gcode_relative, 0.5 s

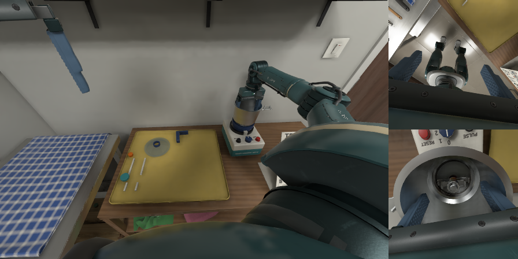R 448 -624 1004, -1 0 -100, 43 91 0, 96. L 352 32 1337, 0 0 -100, 0 -100 0, 110. Base. Head -35 42. Camera 98 -49 1423, 61 -42 -67, -57 -82 0

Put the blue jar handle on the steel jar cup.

T1 G91 G1 X-3.1 Y5.9 Z67.2 A2.5 B-3.7 C7.6 S46.3
